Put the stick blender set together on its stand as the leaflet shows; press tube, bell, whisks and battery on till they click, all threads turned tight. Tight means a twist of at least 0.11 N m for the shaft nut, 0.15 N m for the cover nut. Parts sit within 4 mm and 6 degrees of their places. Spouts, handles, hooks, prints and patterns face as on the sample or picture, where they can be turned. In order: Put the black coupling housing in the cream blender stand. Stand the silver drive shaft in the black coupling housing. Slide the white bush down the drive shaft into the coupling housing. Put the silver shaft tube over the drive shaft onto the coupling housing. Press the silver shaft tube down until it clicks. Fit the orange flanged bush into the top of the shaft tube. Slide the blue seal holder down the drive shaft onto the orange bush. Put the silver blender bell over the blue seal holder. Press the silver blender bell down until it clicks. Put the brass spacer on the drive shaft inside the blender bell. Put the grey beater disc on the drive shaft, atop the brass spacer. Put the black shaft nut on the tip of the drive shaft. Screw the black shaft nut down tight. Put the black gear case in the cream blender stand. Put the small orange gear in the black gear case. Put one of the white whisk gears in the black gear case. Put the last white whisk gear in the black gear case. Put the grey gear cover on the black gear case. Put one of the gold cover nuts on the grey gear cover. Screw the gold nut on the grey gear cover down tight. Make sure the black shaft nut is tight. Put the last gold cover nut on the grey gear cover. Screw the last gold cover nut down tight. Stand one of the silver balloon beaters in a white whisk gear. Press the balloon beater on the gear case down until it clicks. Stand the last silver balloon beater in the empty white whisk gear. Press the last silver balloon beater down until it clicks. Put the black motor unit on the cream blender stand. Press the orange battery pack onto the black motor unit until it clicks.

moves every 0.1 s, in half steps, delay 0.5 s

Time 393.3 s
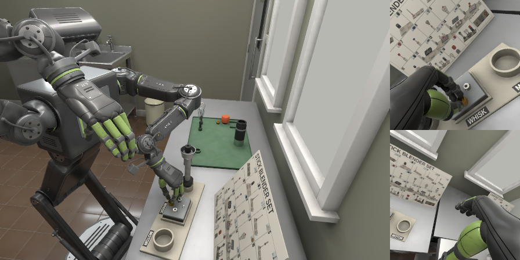C531 R455570352499600500592501460096t515488623i521606624m504606625r487607622l472604602e358524344 L480660400498600499402498521003t515462624i524444626m506444625r490460566l479461559e494595468

L500498503500458500500e487494476
L500508503500494500500
L500516503500526500500e504506510
L499514504500556500500e514514531
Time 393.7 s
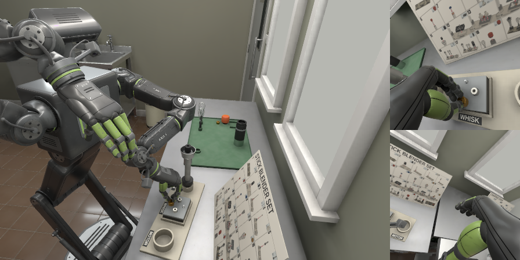C531 R455570352499600500592501460096t515488623i521606624m504606625r487607622l472604602e358524344 L480661400499600499410498456003t515462624i524444626m506444625r490460566l479461559e488600456

L497508503500580500500i500500499
L497508503500594500500t499500500i499500499m500498502
L497508503500594500500m500497502
L499508504500594500500m500496503e531464565
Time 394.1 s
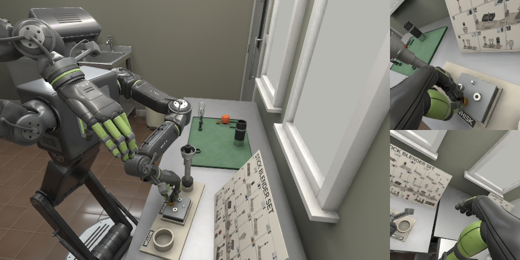C531 R455570352499600500592501460096t515488623i521606624m504606625r487607622l472604602e358524344 L480662400499600500421499438003t515462624i524444626m506445624r490460566l479461559e487600454

L499508504500594500500t498500500i500501500e527462566
L499508504501594501500m501495503e523466571
L497508506501596501500m501494503e519472575
L497508506500596500500m501493504e513474569
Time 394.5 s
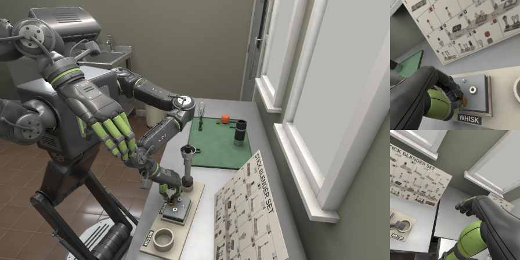C531 R455570352499600500592501460096t515488623i521606624m504606625r487607622l472604602e358524344 L480662400499600499400499493002t516462624i524444625m506447624r490460566l479461559e493596465

L497508506500590500500t497501500e510470558
L499508504500570500500m501492504e504470535
L499506504499544501500t497501501
L499498504499510501500m501491505
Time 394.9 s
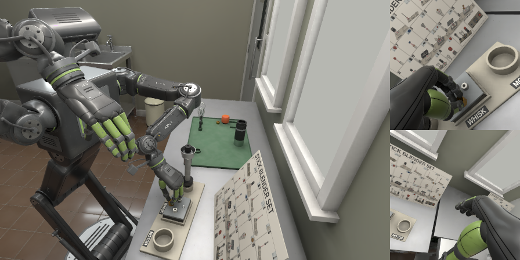C531 R455569352499600500592501460096t515488623i521606624m504606625r487607622l472604602e358524344 L480662400498600500419499558001t516462624i524444625m506447624r490460566l479461559e498587480

L497488503500476500500i500501500m501490505
L497490503500444500500t500501500e497522475
L496496501500422500500t502500499m500496501e496530456
L496496501499410499500m499504498
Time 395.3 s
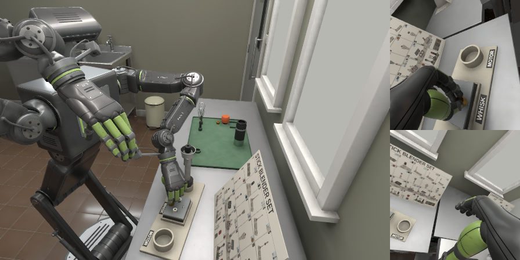C531 R455569352499600500592501460096t515488623i521606624m504606625r487607622l472604602e358523344 L480662400498600500463499593001t515462624i524444625m506447624r490460566l479461559e499581488

L497494500500408497500m499506497e484530425
L499498501501408499500i500499500m500506497
L499500501500408500500e474526424
L499498501500410500500e471524429
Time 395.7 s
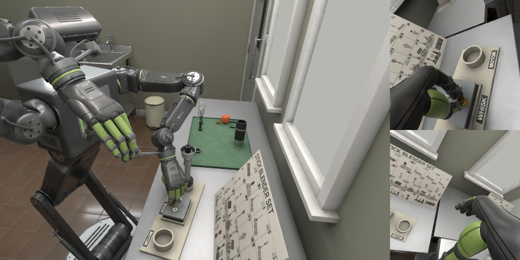C531 R455570352499600500592501460096t515488623i521606624m504606625r487607622l472604602e358525344 L480661400498600500440498580007t513463625i524445625m507437629r490460566l479461559e499585483

L499496501500408500500e470526436
L497498503500408500500e467542445
L499498501501412499500
L500498503501434499500e476520465
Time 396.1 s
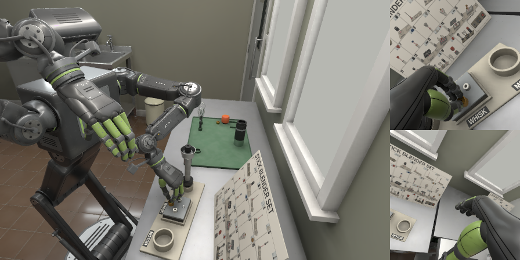C531 R455570352499600500592501460096t515488623i521606624m504606625r487607622l472604602e358524344 L480661400498600499403498523004t515463624i524444625m506443626r490460566l479461559e495591467

L500500503500458500500e487496476
L500508503500492500500
L499518504500526500500e503510508
L499512504500558500500e513524532
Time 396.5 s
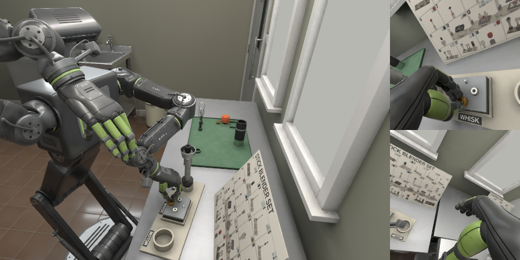C531 R455570352499600500592501460096t515488623i521606624m504606625r487607622l472604602e358524344 L480660400499600499410499456004t515463624i524444625m507444625r490460566l479461559e488599456

L497508503499582501500e523512548
L497508503499592501500i500501500m500498502e530486555
L497508503500594500500t499500501e531468556
L497508503501594501500m500497503e531466565
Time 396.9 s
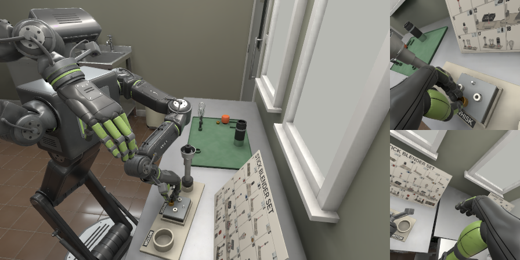C531 R455570352499600500592501460096t515488623i521606624m504606625r487607622l472604602e358524344 L480662400499600500422500438003t515463624i524444625m507445625r490460566l479461559e487600454

L497508503501596501500t498500501m500496503e529466571
L496508504500596500500m500495503e524468575
L496508504500596500500t498500500e520470576
L497508506500596500500m500494503e513472569
